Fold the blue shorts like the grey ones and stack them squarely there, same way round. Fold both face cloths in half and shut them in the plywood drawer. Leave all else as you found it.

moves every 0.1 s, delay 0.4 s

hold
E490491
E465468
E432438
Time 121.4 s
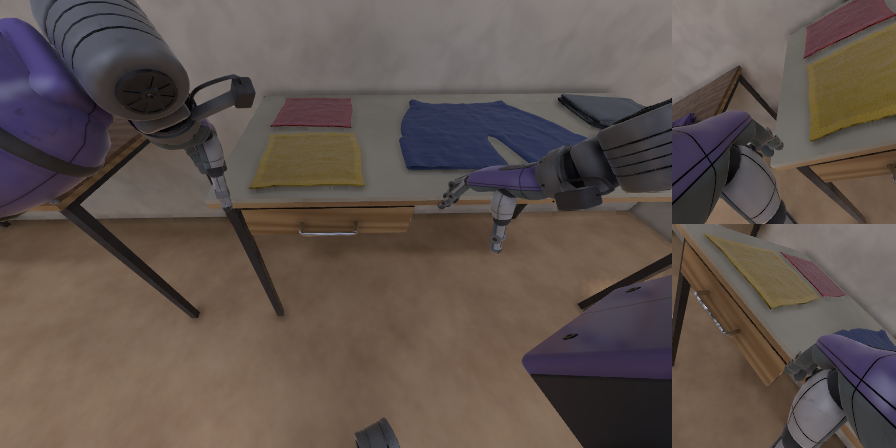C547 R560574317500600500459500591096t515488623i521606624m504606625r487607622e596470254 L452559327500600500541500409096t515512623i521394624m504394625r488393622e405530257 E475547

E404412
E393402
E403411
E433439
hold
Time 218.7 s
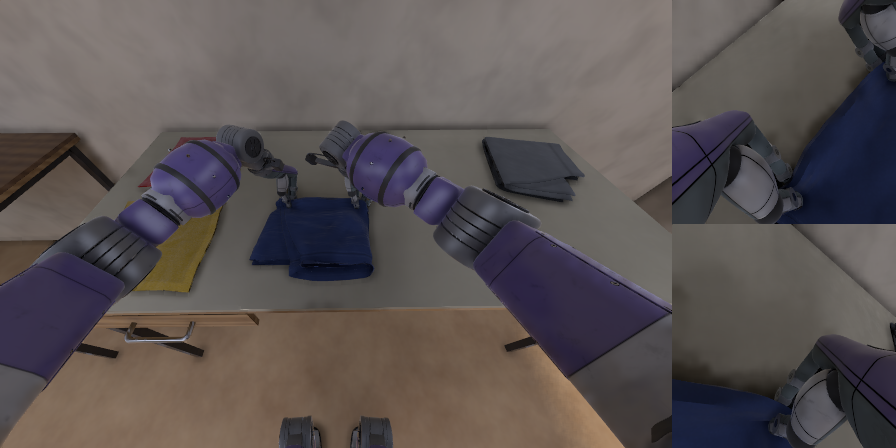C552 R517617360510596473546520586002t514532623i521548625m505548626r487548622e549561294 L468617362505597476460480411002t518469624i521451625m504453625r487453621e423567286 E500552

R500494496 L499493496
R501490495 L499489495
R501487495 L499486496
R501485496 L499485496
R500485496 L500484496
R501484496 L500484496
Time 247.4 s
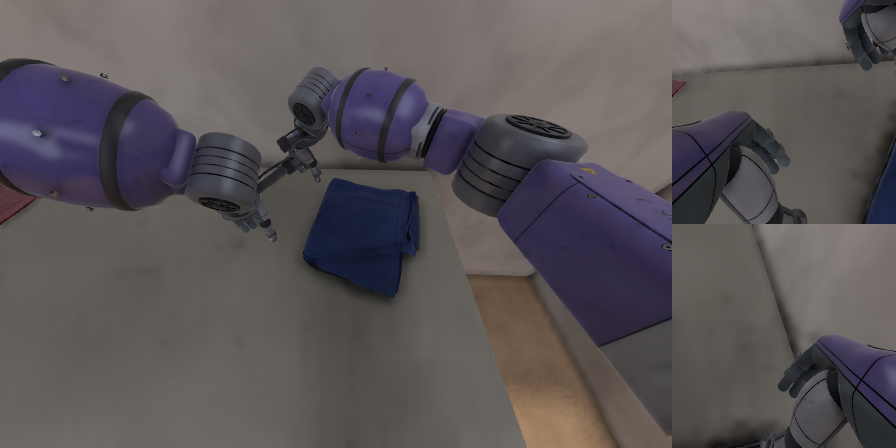C552 R484591362521598502437512577049t515515624i521578625m504579625r487579621e550540300 L463591318517598498567487427048t515485624i521422625m504422625r487421622e405511284 E500552

R500493494501501501500 L498493495500501501500
hold
hold
hold
R499500500
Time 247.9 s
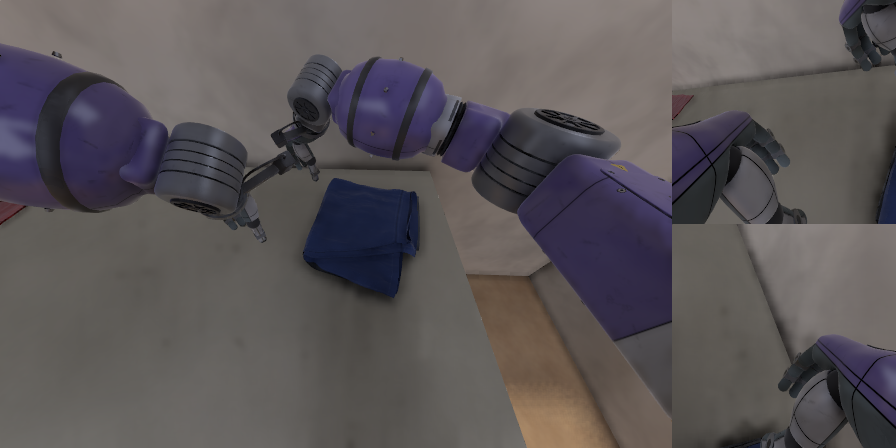C552 R484585357517598503441508580049t515515624i521578625m504579625r487579621e555539300 L460585314512599500564492424048t515485624i521422625m504422625r487421622e402508281 E500552

B500501500
B500503500
B499505500
B499506500
B499507500
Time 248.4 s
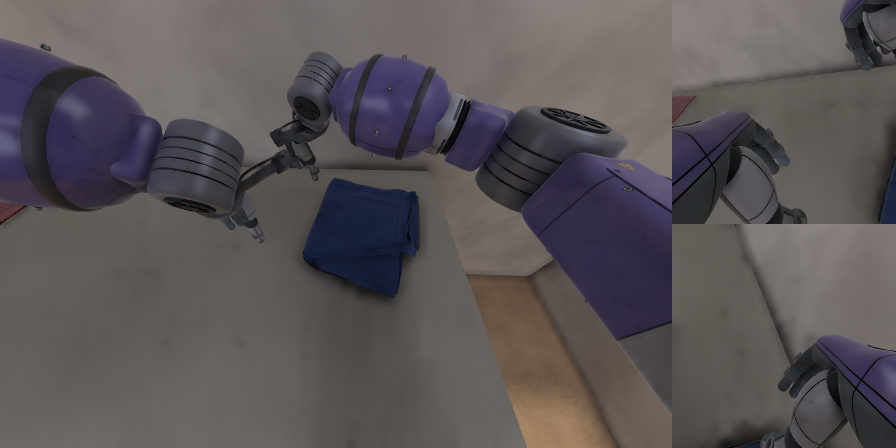C552 R484584356517599503441508580049t515515624i521578625m504579625r487579621e556538299 L460584313512599500564492424048t515485624i521422625m504422625r487421622e402507280 E500552

B499508500
B499510500
B499512500
B499513499
B499514499
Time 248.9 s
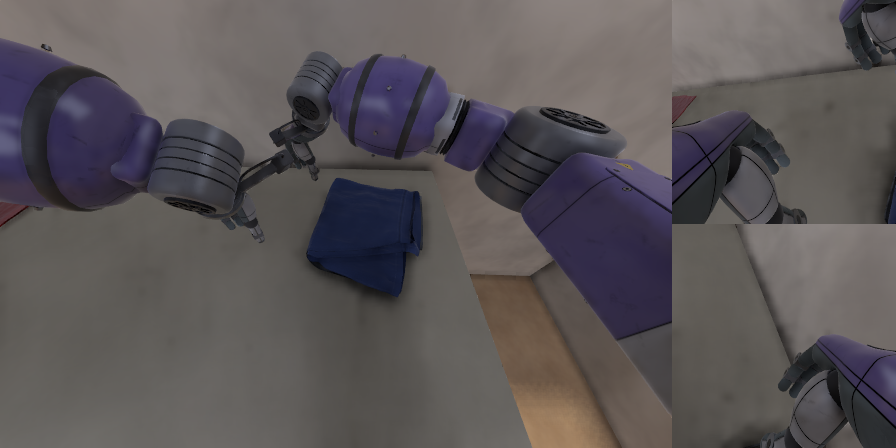C552 R483584356517599503441508580049t515515624i521578625m504579625r487579621e556538300 L460584313512599500564492424048t515485624i521422625m504422625r487421622e402507281 E500552

B498515500
B498517500
B498519500
B498520499
B498521500
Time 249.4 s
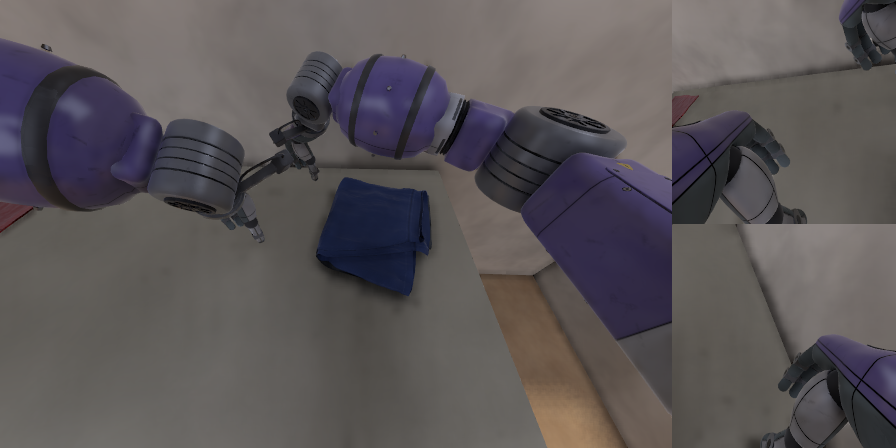C552 R483584356517599503441508580049t515515624i521578625m504579625r487579621e556538300 L460584313512599500564492424048t515485624i521422625m504422625r487421622e402507281 E500552

B498522500
B498524500
B497525499
B497526499
B497527499
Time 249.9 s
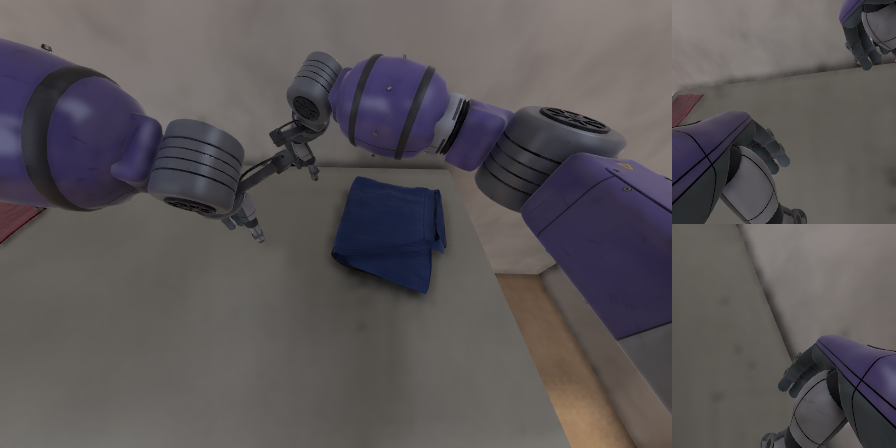C552 R483584356517599503441508580049t515515624i521578625m504579625r487579621e556538299 L460584313512599499564492424048t515485624i521422625m504422625r487421622e402507280 E500552

B497529500
B497530500
B497530499
B497531499
B497533499
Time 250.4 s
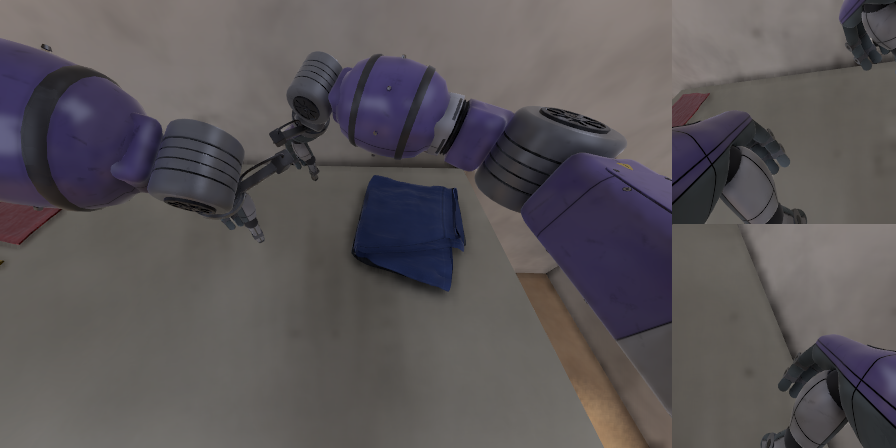C552 R483584356517599503441508580049t515515624i521578625m504579625r487579621e556538300 L460584313512599500564492424048t515485624i521422625m504422625r487421622e402507281 E500552

B497534500
B496535499
B496535499
B496536499
B496536500
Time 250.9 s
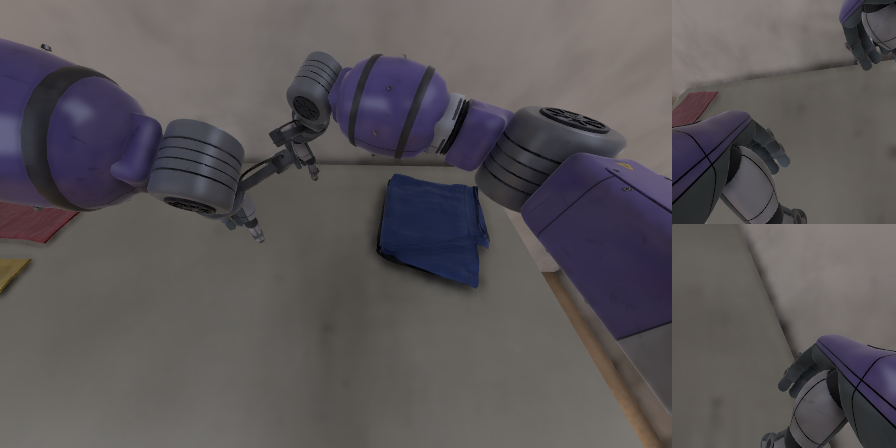C552 R483584356517599503441508580049t515515624i521578625m504579625r487579621e555538300 L460584313512599500564492424048t515485624i521422625m504422625r487421622e402507280 E500552

B496538500
B496539499
B496539499
B496540499
B496540499
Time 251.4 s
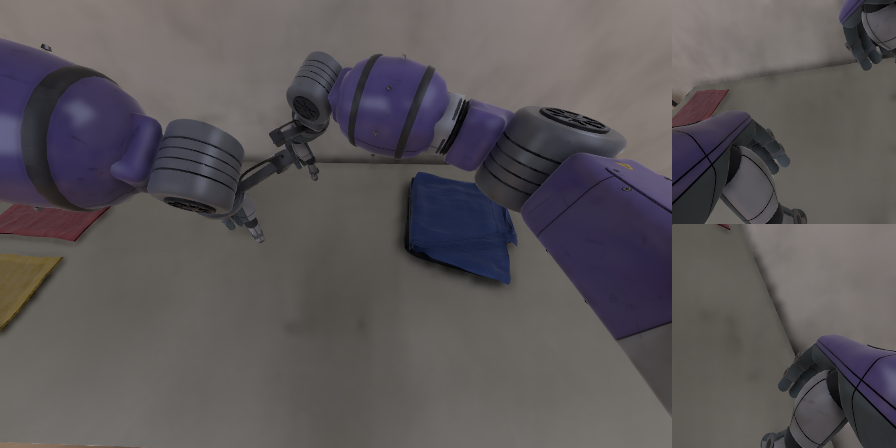C552 R483584356517599503441508580049t515515624i521578625m504579625r487579621e556538300 L460584313512599500564492424048t515485624i521422625m504422625r487421622e402507280 E500552

B496542499
B496541500
B496542500
B496542499
B495542499
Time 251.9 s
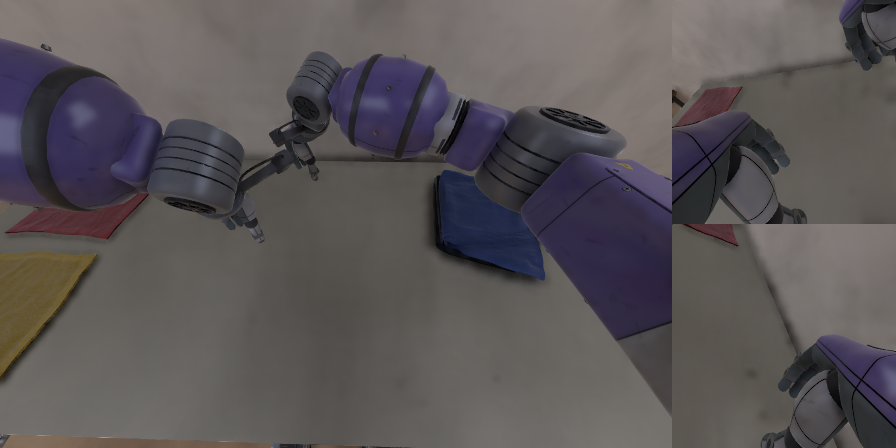C552 R483584356517599503441508580049t515515624i521578625m504579625r487579621e555538300 L460584313512599500564492424048t515485624i521422625m504422625r487421622e402507280 E500552

B495543499
B495544499
B496543499
B496543499
B496543499
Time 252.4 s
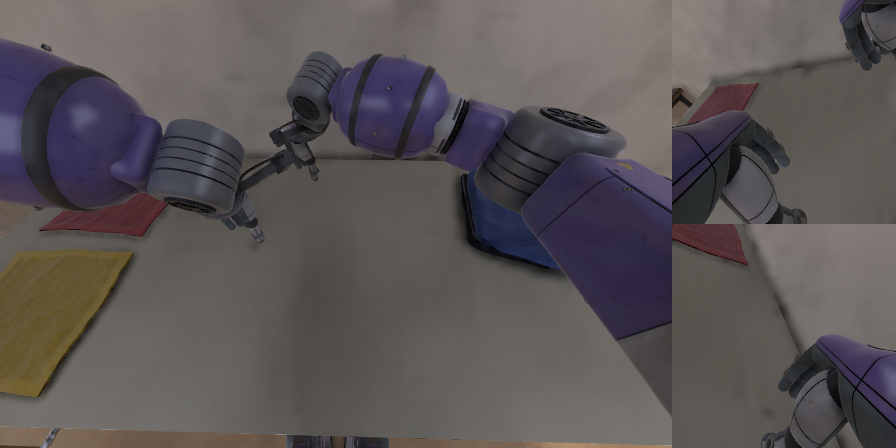C552 R484584356517599503441508580049t515515624i521578625m504579625r487579621e556538299 L460584313512599499564492424048t515485624i521422625m504422625r487421622e402507280 E500552

B496543499
B495544499
B495544500
B495543500
B496543499
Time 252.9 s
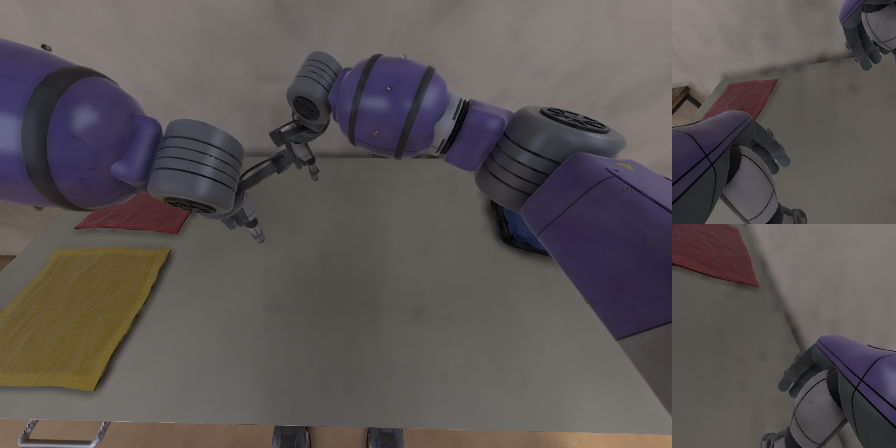C552 R483584356517599503441508580049t515515624i521578625m504579625r487579621e556538299 L460584313512599499564492424048t515485624i521422625m504422625r487421622e402507280 E500552

B496543499
B496543499
B496542499
B496542499
B495541499
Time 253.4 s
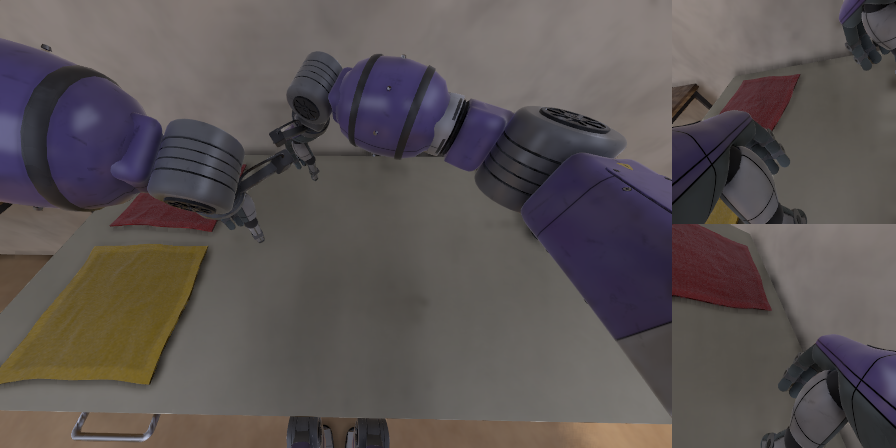C552 R484584356517599503441508580049t515515624i521578625m504579625r487579621e556538300 L460584313512599500564492424048t515485624i521422625m504422625r487421622e402507281 E500552

B495541499
B496541499
B496540500
B496540500
B496539499
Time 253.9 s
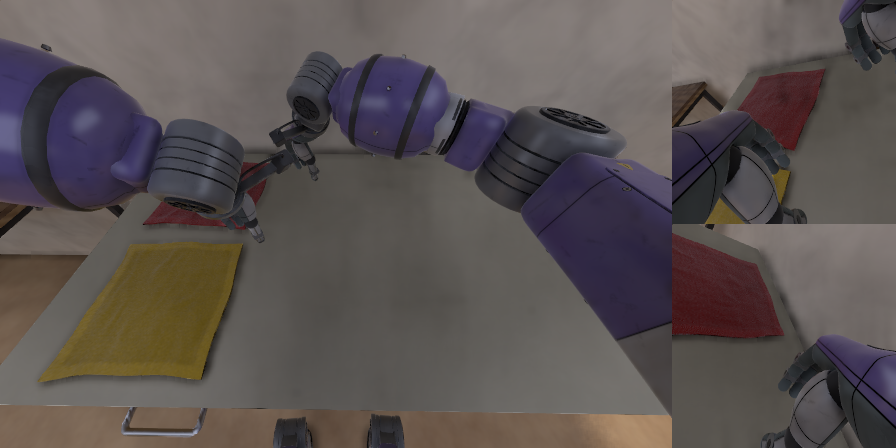C552 R483584356517599503441508580049t515515624i521578625m504579625r487579621e556538299 L460584313512599499564492424048t515485624i521422625m504422625r487421622e402507280 E500552

B496538499
B496537499
B496537499
B496537499
B497534500
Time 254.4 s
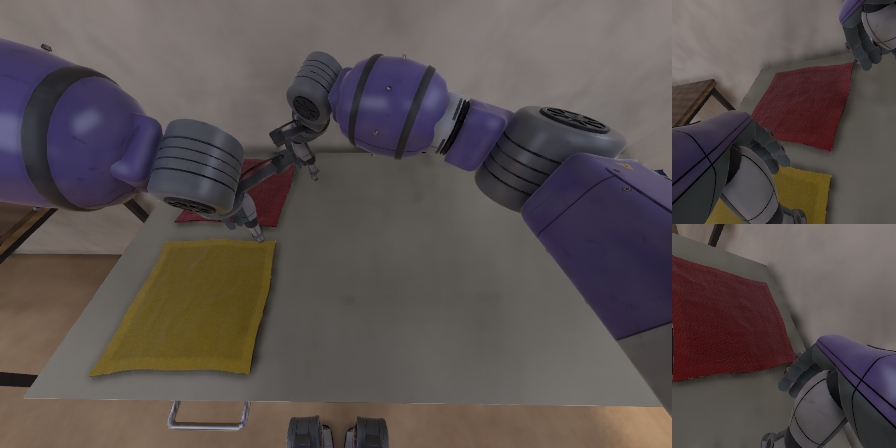C552 R483584356517599503441508580049t515515624i521578625m504579625r487579621e556538300 L460584313512599500564492424048t515485624i521422625m504422625r487421622e402507281 E500552

B497534500
B497533499
B497532499
B497531499
B496530500
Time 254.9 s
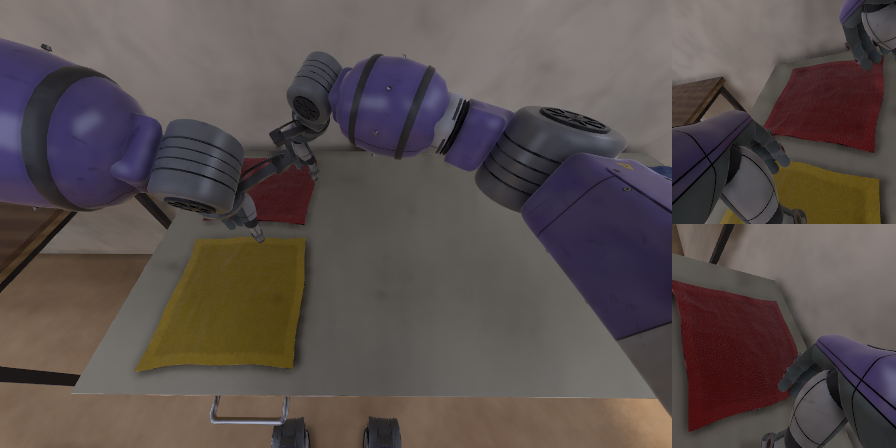C552 R484584356517598503441508580049t515515624i521578625m504579625r487579621e556538300 L460584314512599500564492424048t515485624i521422625m504422625r487421622e402507281 E500552

B497529500
B497528500
B497527499
B497525499
B498524499
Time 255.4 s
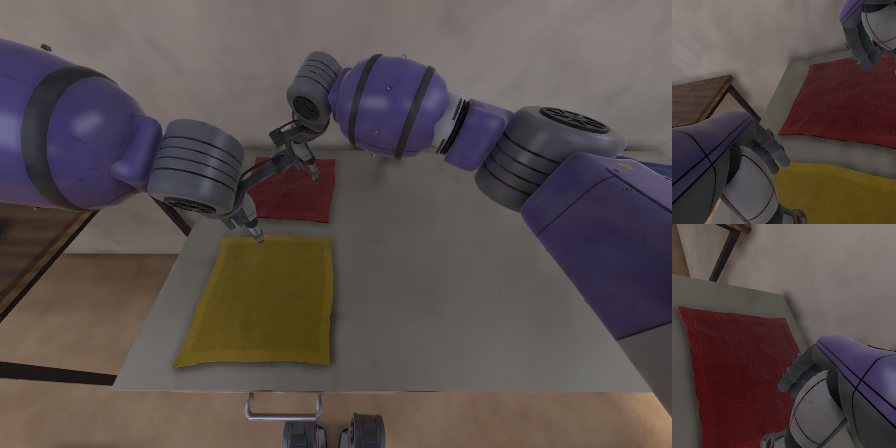C552 R484584356517599503441508580049t515515624i521578625m504579625r487579621e556538299 L460584313512599499564492424048t515485624i521422625m504422625r487421622e402507280 E500552

B498523500
B498522500
B498520500
B498518499
B498518499
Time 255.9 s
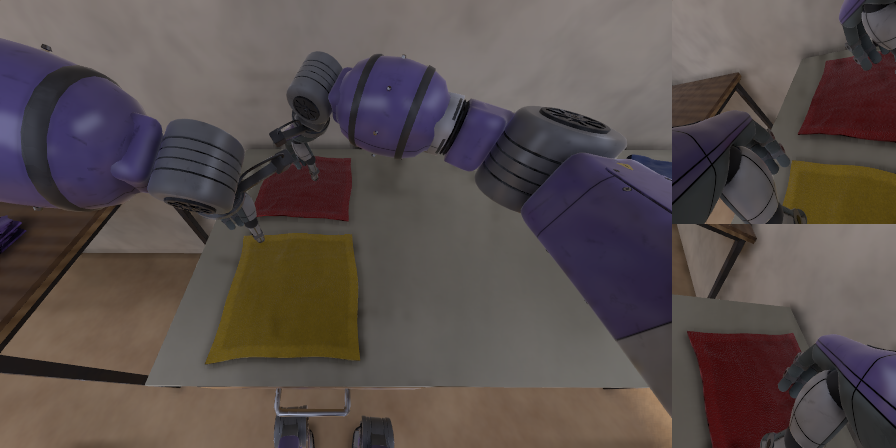C552 R483584356517599503441508580049t515515624i521578625m504579625r487579621e556538300 L460584314512599500564492424048t515485624i521422625m504422625r487421622e402507281 E500552

B498516500
B498515500
B499513500
B499512500
B499511500
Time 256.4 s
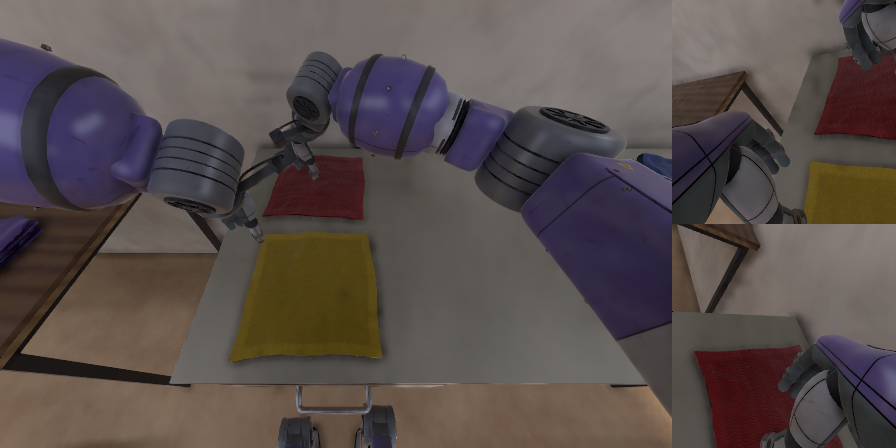C552 R483584356517599503441508580049t515515624i521578625m504579625r487579621e556538300 L460584313512599500564492424048t515485624i521422625m504422625r487421622e402507280 E500552

B499510500
B499508500
B499506500
B499504500
B500503500
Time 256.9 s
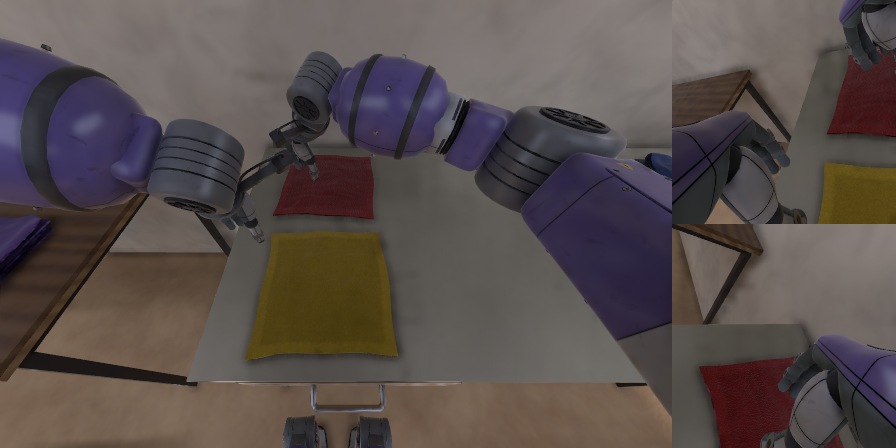C552 R483584356517599503441508580049t515515624i521578625m504579625r487579621e556538299 L460584313512599499564492424048t515485624i521422625m504422625r487421622e402507280 E500552

hold
hold
hold
hold
hold
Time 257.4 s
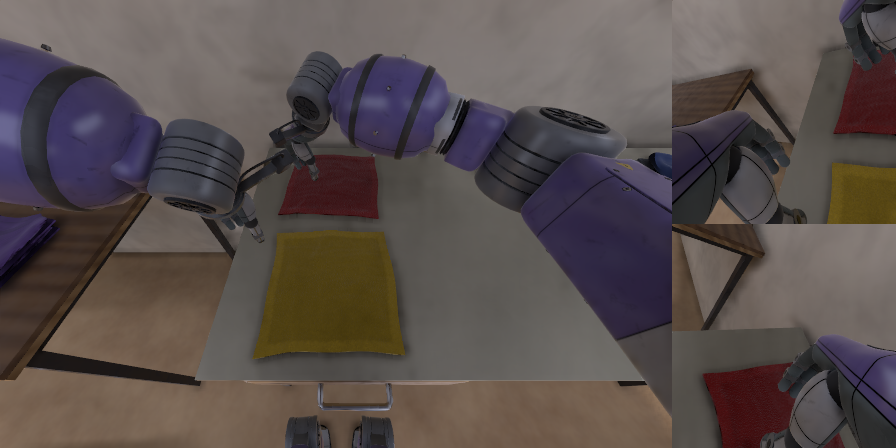C552 R483584356517599503441508580049t515515624i521578625m504579625r487579621e556538300 L460584313512599500564492424048t515485624i521422625m504422625r487421622e402507281 E500552

hold
R508502493500502501500t500503500i500497500m500496500r500497500 L501502500500502501500t500499500i500501500r500503500
R515503485500504502500t500510499i500495500m500498500 L502504499500504501500t501490499i500506499m500503500
R520504481500505502500t500502500i500499500r500498500 L503505498500504501500t500498500i500502500m500502500r500502500
R520504481500505502500t500507499i500496499m500498500r500499500 L503505498501504501500t500491499i500505499m500503499
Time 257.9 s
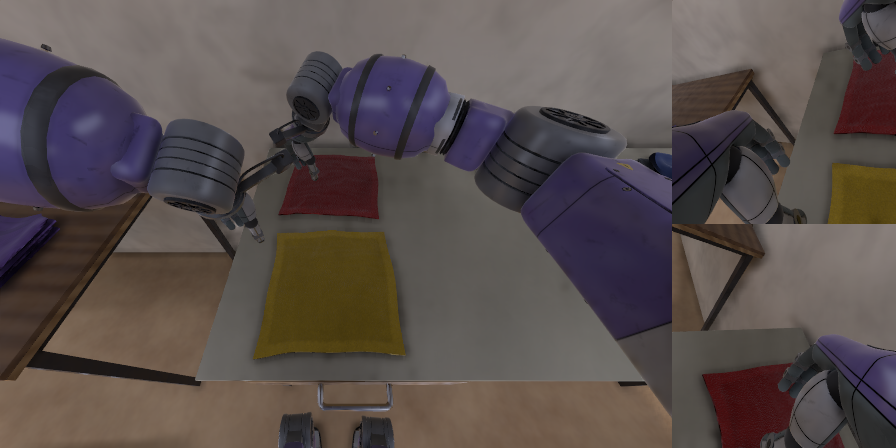C552 R483584356517599503441508580049t515515624i521578625m504579625r487579621e556538300 L460584313512599500564492424048t515485624i521422625m504422625r487421622e402507280 E500552

R520506481500505502500t500497500i500501500m500499500 L502506498501505502500t500502500i500499500m500501500
R521505480500506503500 L502507498500505502500
R522506479499506503500t500496501 L503507498500506502500t500504501
R522506479499506502500 L504507497500506502500
R523507478500507502500e527504488 L504507497501506502500
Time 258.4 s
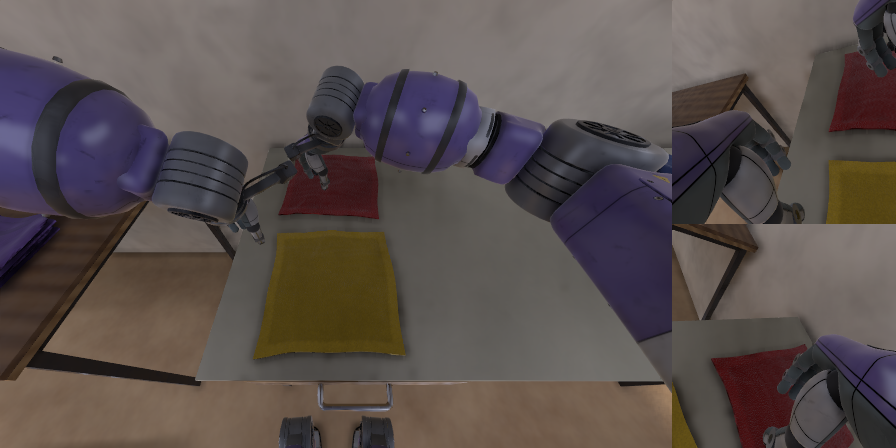C552 R491586348514599502447506584038t515522624i521573625m504576625r487576621e566541297 L461587313510599500559494420037t515478624i521427625m504424625r487424622e403508281 E500552

R524508476500507503500e528504486 L503508497501507502500
R524508475499508504500 L504508497500507502500
R523508476499508504500 L504509496500507502500
R523510475499509503500 L504510496501508503500
R522510475500509503500 L504511495501509503500e501511504
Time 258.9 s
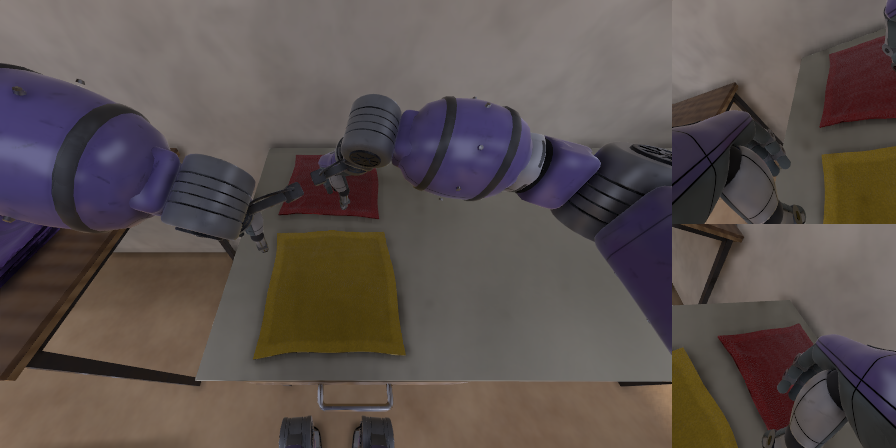C552 R503589337509600501457503590043t515518624i521575625m504575625r487576621e580544292 L463590312506600499550496414042t515481624i521425625m504425625r487424622e404509283 E500552

R520511475500509503500 L505511495500509502500e500514503
R519513474500509503500 L505512494500510502500e498516502
R517513475500508502500 L505513494501510501500
R516514476499508501500 L505514493500509500500e496520499
R515513477500507500500 L505513492500509500500e494520498
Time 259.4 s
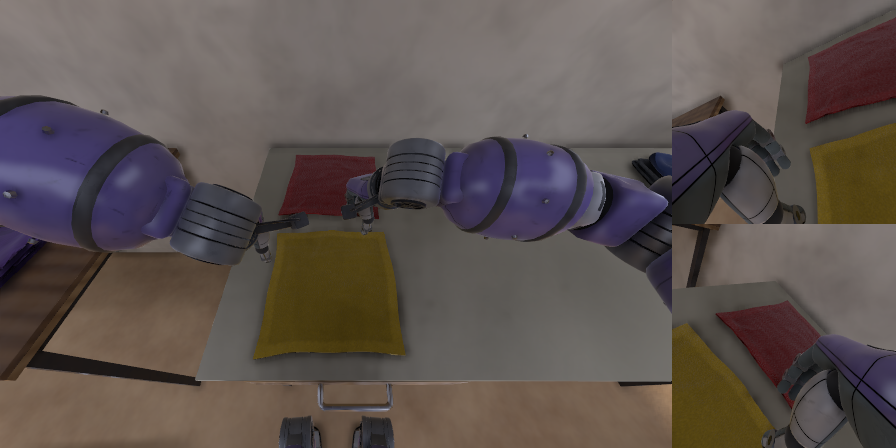C552 R514594324502600500471500596043t515518624i521575625m504575625r487576621e593548283 L464595309501600500537499407042t515481624i521425625m504425625r487424622e406513285 E500552

R514516478500507499500 L505514492500510500500e494521497
R512517479499507499500 L506515491500511500500e494519497
R511516480499508500500 L506515491500510500500e495516498
R508518481500508500500 L506516490500511500500e495520496
R506518483500508500500 L506515489500510499500e495519495
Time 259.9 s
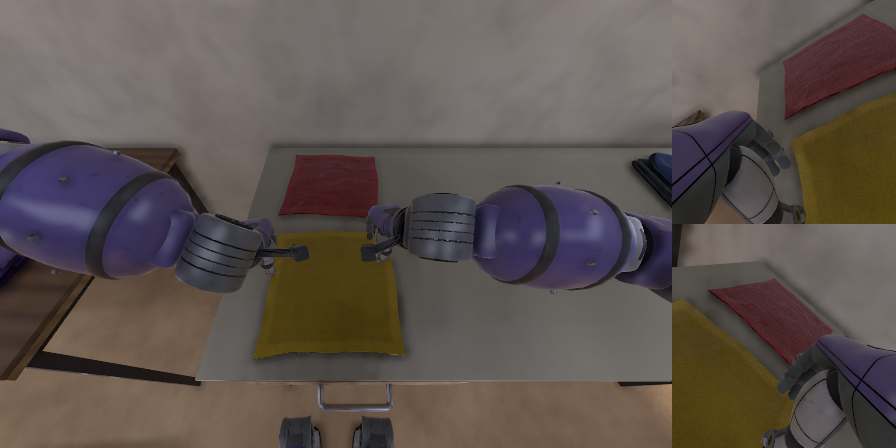C552 R523601311500600501485499599043t515518624i521575625m504575625r487576621e601553274 L467602306500600500521500402042t515481624i521425625m504425625r487424622e404521286 E500552

R502512490 L504510493500507499500e495514495
hold
R500500500 L500500500
hold
R500500500 L500500500
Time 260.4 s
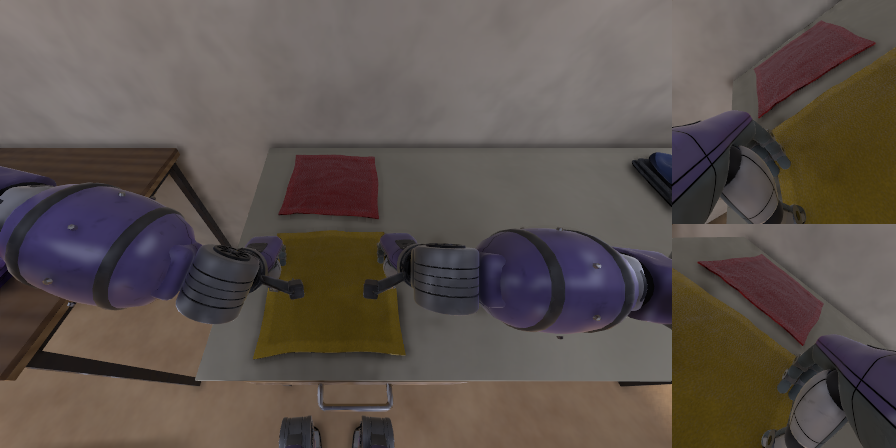C552 R527610302500600500498500600043t515518624i521575625m504575625r487576621e603558269 L470610301500600500502500400042t515481624i521425625m504425625r487424622e402531284 E500552

R500505500 L500505500
R500509500 L500509500
R500513500 L500512500
R500513500 L500513500e501512499
R500513500 L500513500e500515497
R500511500 L500511500e499515496
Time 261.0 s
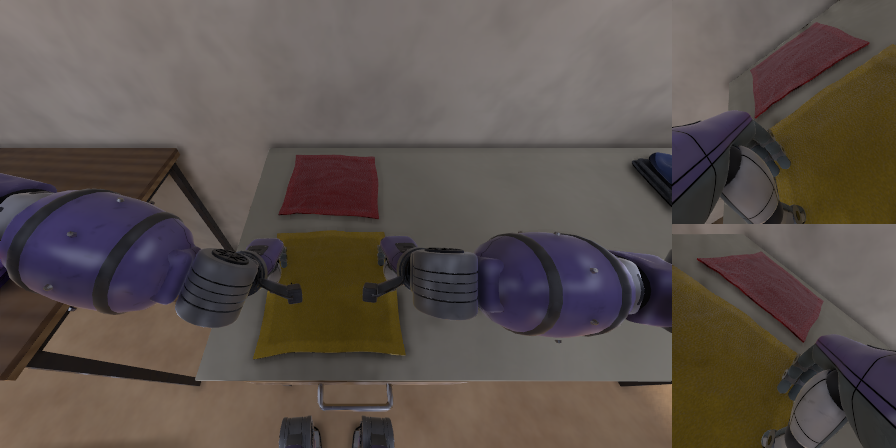C552 R527611301500600500498500600043t515518624i521575625m504575625r487576621e603559268 L470611301500600500501500400042t515481624i521425625m504425625r487424622e401533283 E500552

R500507500 L500506500
hold
Rm500500501
Rt500501500i501500500 Lt500501500i500500501
Rt500504500i501498501m500498501r500497500 Lt500497500i500502501m500502501r500503500
